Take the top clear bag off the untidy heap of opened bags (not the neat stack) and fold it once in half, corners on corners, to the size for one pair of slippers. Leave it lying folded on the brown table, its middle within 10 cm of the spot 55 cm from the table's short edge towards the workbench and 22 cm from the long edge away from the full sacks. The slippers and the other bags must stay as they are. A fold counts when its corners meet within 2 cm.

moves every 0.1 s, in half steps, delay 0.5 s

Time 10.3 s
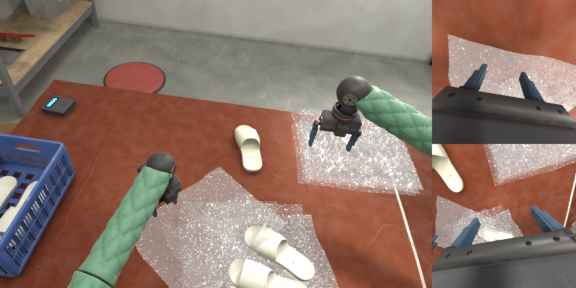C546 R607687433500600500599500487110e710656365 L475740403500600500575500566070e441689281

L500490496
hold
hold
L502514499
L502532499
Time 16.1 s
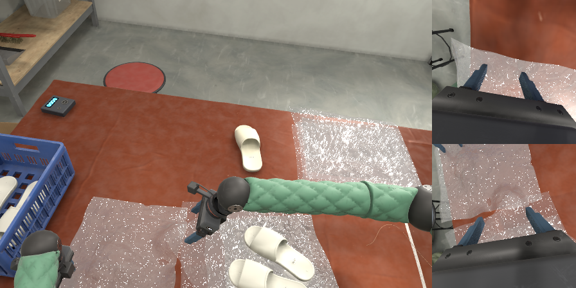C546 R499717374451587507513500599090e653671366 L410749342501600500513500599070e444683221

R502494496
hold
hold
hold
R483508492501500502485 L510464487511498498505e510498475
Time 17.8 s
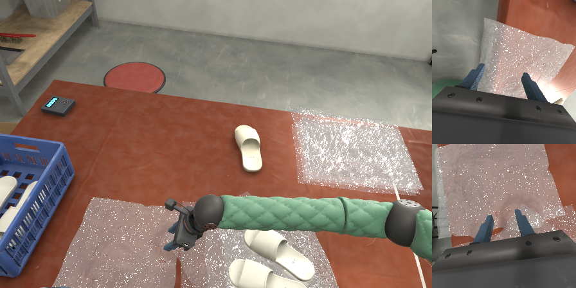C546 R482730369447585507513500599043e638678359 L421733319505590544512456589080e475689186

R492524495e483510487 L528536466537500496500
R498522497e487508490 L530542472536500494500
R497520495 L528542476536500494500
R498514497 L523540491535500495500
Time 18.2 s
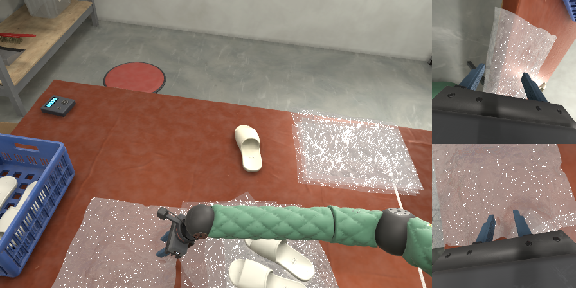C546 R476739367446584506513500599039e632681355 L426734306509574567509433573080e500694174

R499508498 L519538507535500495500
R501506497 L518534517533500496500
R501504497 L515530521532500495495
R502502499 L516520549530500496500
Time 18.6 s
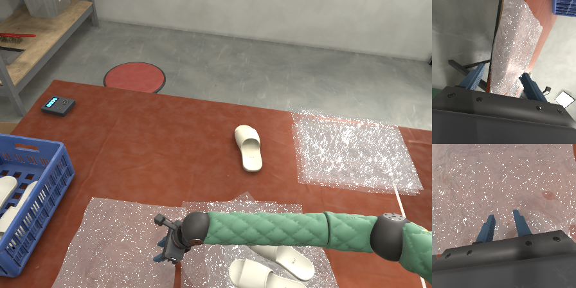C546 R474746366446584506512500599039e629683352 L432742299511552585507415551080e523702174

L514508573526500496500
L508500551515500498500
L503496517
L502496499
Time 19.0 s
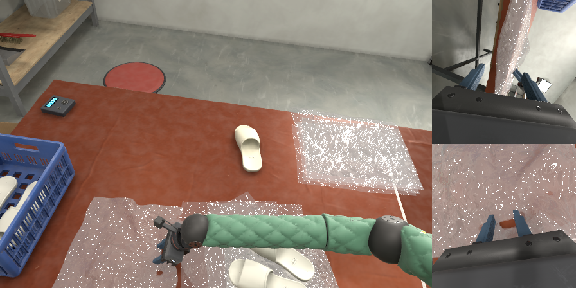C546 R474748366446584506512500599039e628684351 L436751301512528595504404527080e536712185

hold
hold
hold
hold
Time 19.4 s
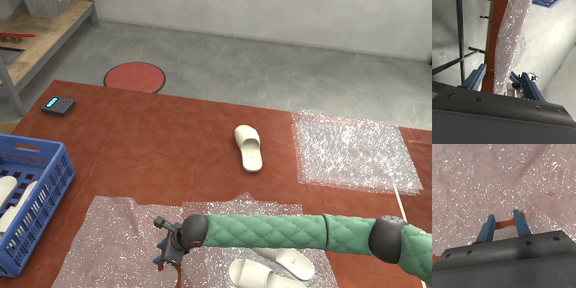C546 R474748366446584507512500599039e628684351 L438753312513512598502401512075e539721198

L505496523500500500493
L508494544500500500470
L505492535
L503490512500500500469
L501488497
L499488491500500500485
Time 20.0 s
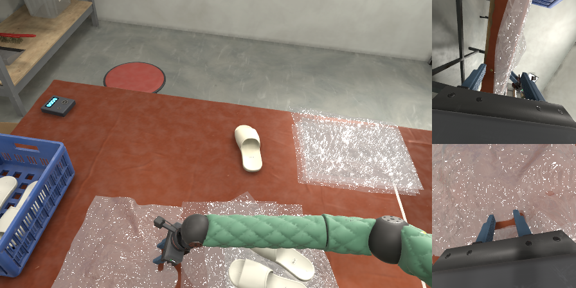C546 R474748366446584507512500599039e628685351 L438753312513512598502401512075e539721198

L500490488
L500492488500500500494
L501492490500500500494
L500494493500500500495
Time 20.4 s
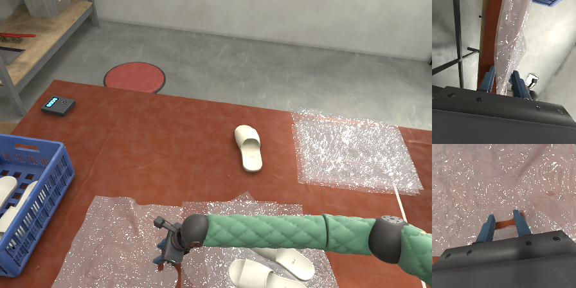C546 R474748366446584507512500599039e628685351 L439752319513512598502401512028e538723201

hold
R503500498 L501496497
R506488499 L502494499
R511474498 L502490499
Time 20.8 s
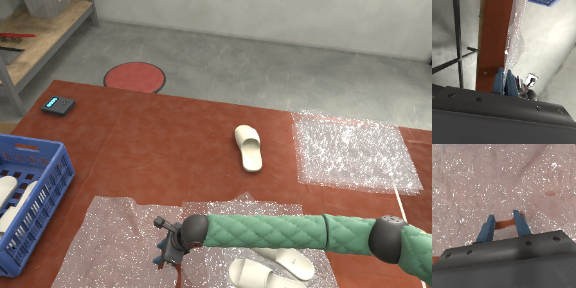C546 R474748366446584507512500599039e628685351 L439750317513512598501401512003e538722199

R520452497 L502476499494500501500
R532434502500500500495 L501460502489500502500
R547422511e543470532 L503446505483500503500
R557420521500500500480e555466536 L504440510479500504500
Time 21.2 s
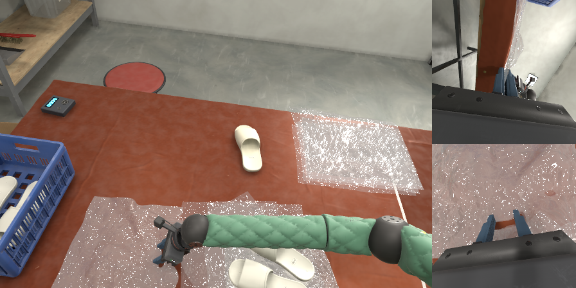C546 R474748366446584507512500599039e628685351 L439750317513512598501401512002e539722199

R568428534e561468535 L502436515474500504500
R573440542500500500480e565472530 L504438521473500505500
R571450550e563472527 L506438525470500504500
R565460552 L505442527470500504500
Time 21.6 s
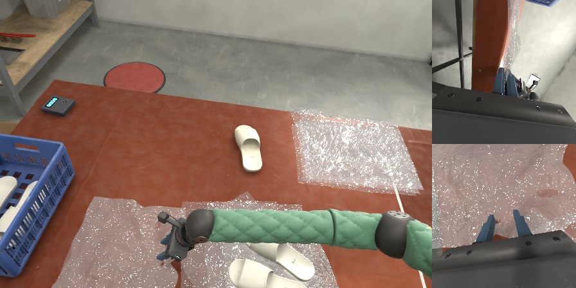C546 R478739366446584507513500599039e633682355 L439745317513517598502401517002e537720195

R539476533 L503462517479500504500
R512492509 L502484503
hold
R502496499
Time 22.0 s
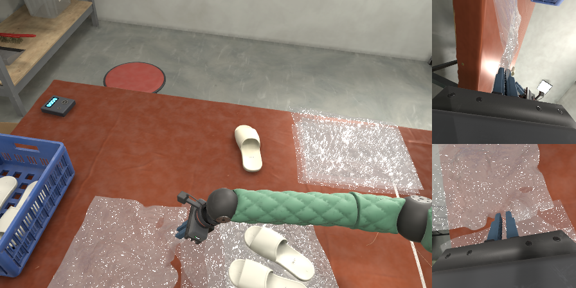C546 R492724374446584507513500599000e648675362 L439733321512535593505406535002e527712185

hold
hold
hold
R501498497 L501498497
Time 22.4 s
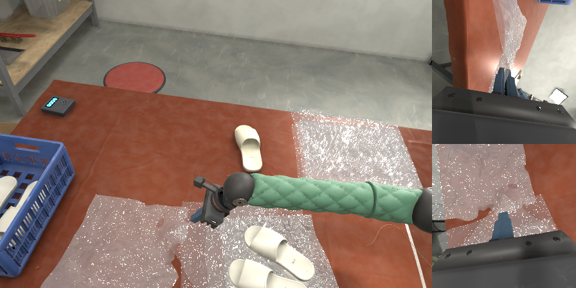C546 R500719381446584507513500599000e656672366 L440725324511550586506413549002e515705180

hold
L502498499
hold
hold
hold
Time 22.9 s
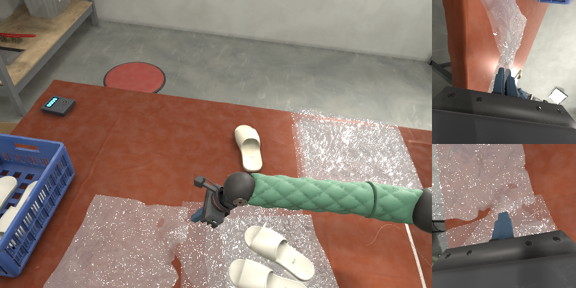C546 R501719381446584507513500599000e656672366 L440725325511549586506413549002e515706181

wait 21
L505472516485500502500
L508450535470500504500e403470510
L507448545463500504500e382470526
L507452550463500504500
L508456551464500506500
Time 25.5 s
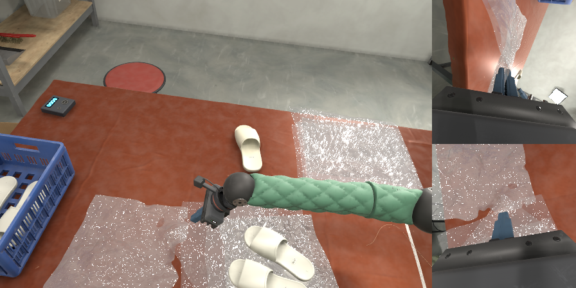C546 R500719381446584507513500599000e656672366 L440725325511549586506413549002e515706181

L510458555464502506500
L511464556464502506500
L511470556462500507500
L511476556461500505500
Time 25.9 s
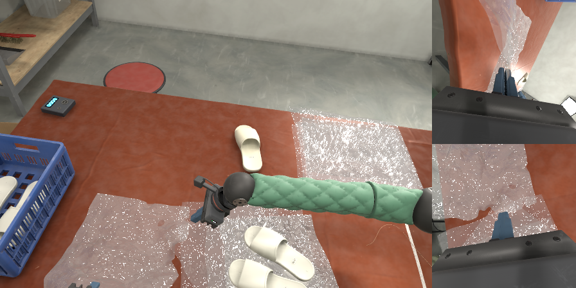C546 R501719381446584507513500599000e656672365 L441717332510565576508424564002e499701182

L511482556463500504500
L511484559464500506500
L509490558464500506500
L511494559463500504500
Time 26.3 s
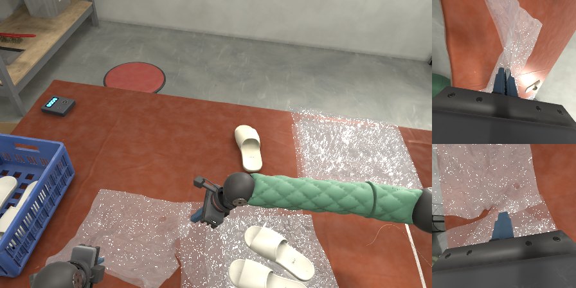C546 R500719381446584507513500599000e656672365 L442709344507583555511445583002e471694196

L511498559463500504500e420434634
L512504558464502506500e432432633
L511508556465502505500e443430633
L510510550467500504500
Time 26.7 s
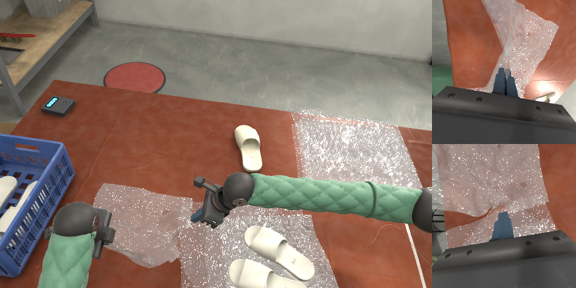C546 R500719381446584507513500599000e656672366 L444706357504596529512471595002e446684219

L509512546469500503500e462426622
L507514538474500504500e467418607
L505510527480500503500e478428586
L505508520485500502500e487444571
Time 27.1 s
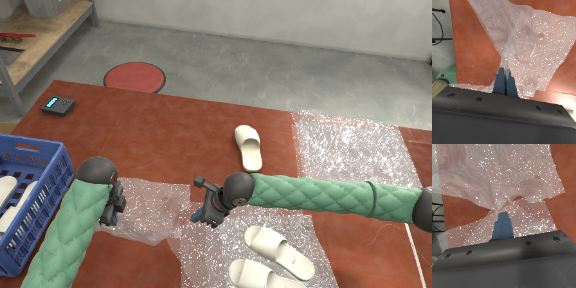C546 R500719381446584507513500599000e656672365 L446707371500600500513500599002e428670247

L503510517487500501500e498468565
L502510518485500502500e507494561
L504512521485500502500e522532559
L504516526482500502500e535562556
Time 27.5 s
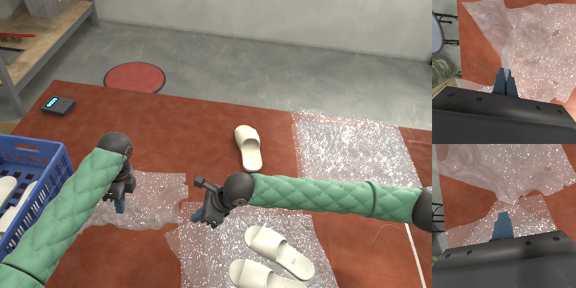C546 R501719381446584507513500599000e656672366 L448711382497597476513524596002e419653272

L506520525480500503500
L508520525482500504500e540562562
L509518523483500503500e532532563
L507520519483500503500e521502565
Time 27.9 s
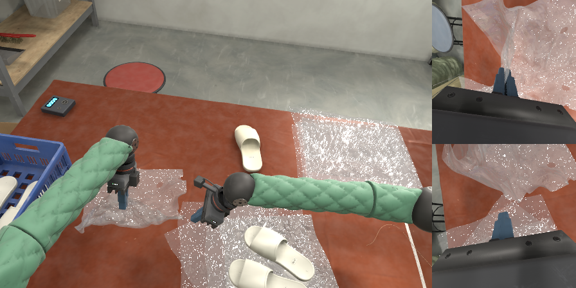C546 R501719381446584507513500599000e656672366 L448714386496593464512536593002e417644285

L504520518483500503500e517486567
R501496497 L503520520485500502500e519484568
L503522520485500502500e523486568
L503528517483500503500e528490572
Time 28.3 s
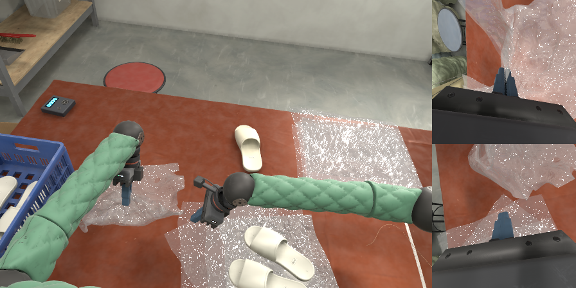C546 R500719381446584507513500599000e656672366 L449719393494587451511549586002e423654297

L505530516483500503500e533494576
L505530516482500502500e537496576
L505536516480500503500e545498581
L505542516479502504500e553500587
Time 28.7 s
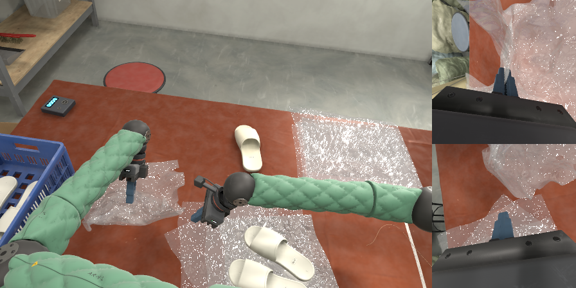C546 R501719381446584507513500599000e656672366 L450724398493580440510561579002e426651310

L502544515482502504500e558508587
L503544512483500503500e559518569
L503528505e545522550
L502508499498500501500
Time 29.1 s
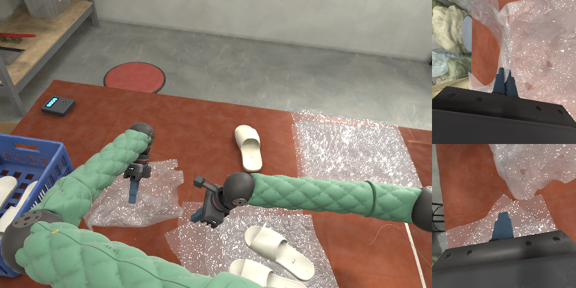C546 R500719381446584507513500599000e656672366 L450731402492570429509571570002e431647324

hold
hold
hold
hold
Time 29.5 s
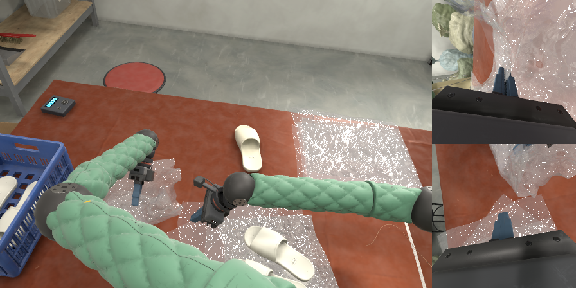C546 R500719381446584507513500599000e656672366 L450741405490558419508581558002e440647339

hold
hold
hold
hold
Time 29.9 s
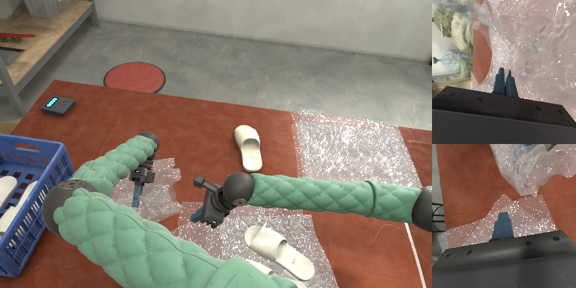C546 R500719381446584507513500599000e656672366 L450743405490558419507582557002e441647340

hold
hold
hold
hold
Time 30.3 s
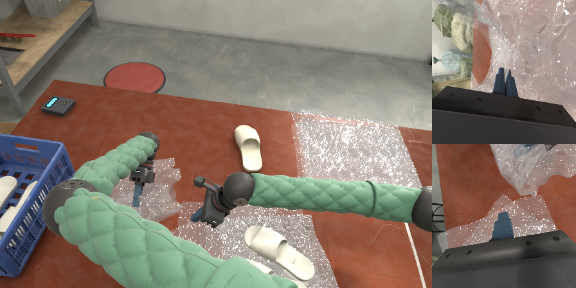C546 R501719381446584507513500599000e656672366 L450743406490557419507582557002e441647341

L501456490515500498500e475458490
R503496498500500500514 L498418482528500497500e442426458
R512488497500500500507 L496416482528498497500
R522484501500498500510 L499436484521500496500
R526484505500496500500 L500446488517500497500
R528484504500496500512 L499446491518500496500
R530482503 L500444493518498496500
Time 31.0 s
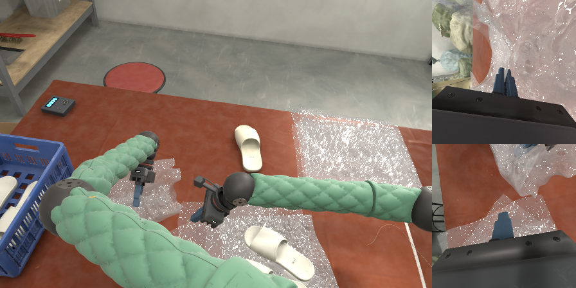C546 R500719381446584507513500599000e656672366 L451740405490561421508579560002e438642338

R533480503501496497506 L501442494517498497500
R537478503 L501442497518500498500
R540478504499496498508 L501442497518500498500
R540478504499494498500 L504444502517500497500
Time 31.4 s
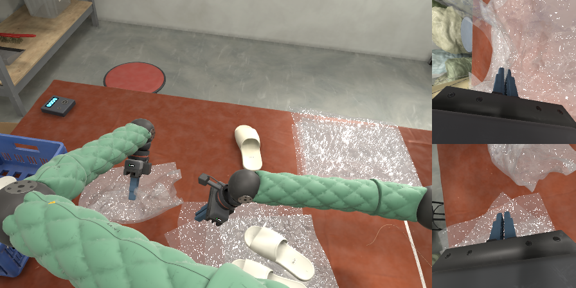C546 R504717382446584506511500599007e660671366 L450725402491575434510567574002e427630326

R541478505500494500508 L506446506517500497500
R543478509500496500500e530482507 L505444509520500497500
R544476506501496497509 L508444509520500497500
R545476505501496497500 L510444513518500496500
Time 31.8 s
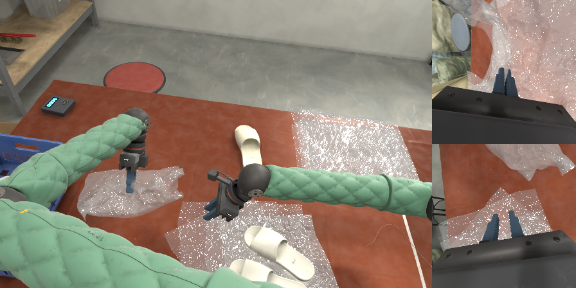C546 R511713383447585505509500600022e666668368 L450714401493583445511555583002e421622317

R545480505499494498508 L513448518517502497500
R549480507499494498500 L514448519518502498500
R551480506501494497517 L518446522520502497500
R566478509501492497500 L526432531523508495500
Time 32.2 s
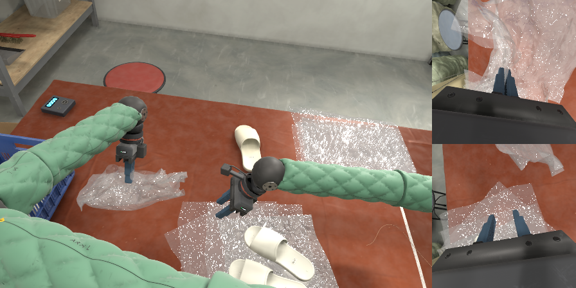C546 R520709385447585503505500600038e675665369 L451702403494590457512543589002e417617309

R583476513501490497515 L534418545525516494500
R589478516501490497500 L545412550525522494500
R587482515498490497513e561476493 L552414550522526494500e510496531
R577486511498490497500 L558420544517528494500
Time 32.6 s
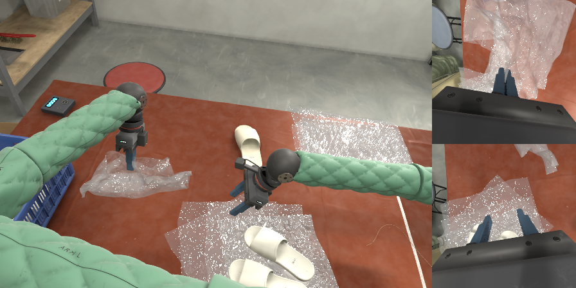C546 R530705387449586501501500600055e684661370 L453691407496595470513530594002e416613305

R573490512501492497510 L563420541515530493500
R565492510501494497500 L569422535510534496500
R551492506499494498500 L573428530505534497500
R528494504499496498500 L580434524502534499500
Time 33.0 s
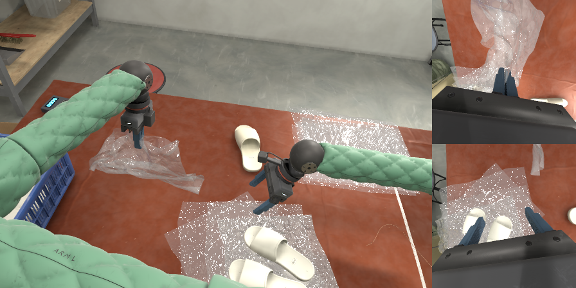C546 R547700390450587498495499600087e699657369 L460674416497599488525513596002e415610305

R509496499 L586440518500534500500
L587452512500534500500
L591464507502534499500e535506565
L591474507500532500500e538504566
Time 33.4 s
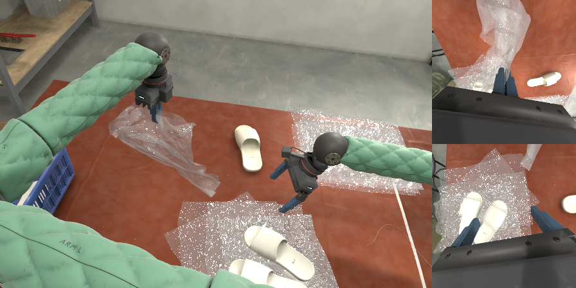C546 R563698393452588495488500599110e712653366 L473657426500600499547501588002e418610313

L586484506500532500500e539506563
L553492503500520500500
hold
hold
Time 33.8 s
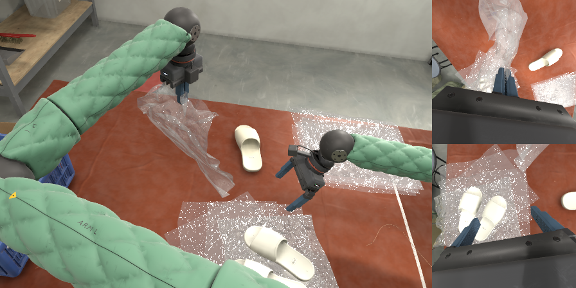C546 R566698394453588493487501599110e714652366 L491645431500600500568500573002e424611326

hold
hold
hold
R504498500 L506496499
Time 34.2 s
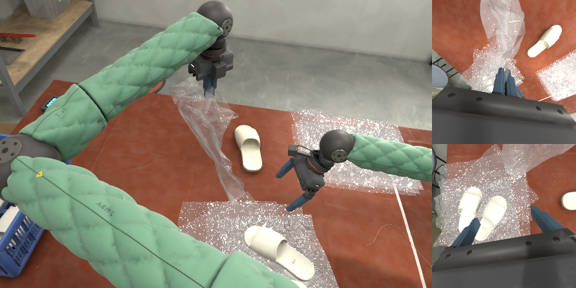C546 R566698394453588493487501599110e714652366 L508642433500600500582500557002e430611336

R504498500
hold
hold
hold
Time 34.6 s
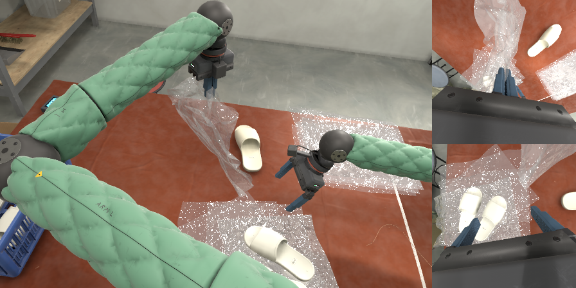C546 R566698394453588493487500599110e714652366 L508642433500600500582500557002e430611336

hold
hold
hold
hold
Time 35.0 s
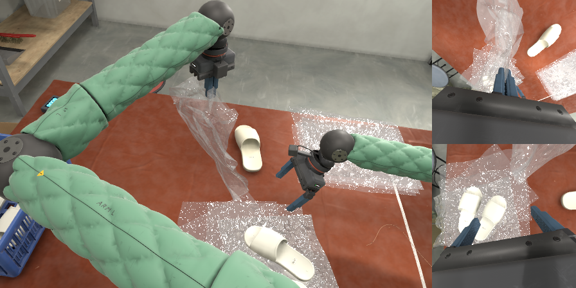C546 R567698394453588493487501599110e714652365 L508642433500600500582500557002e430611337

hold
hold
hold
hold
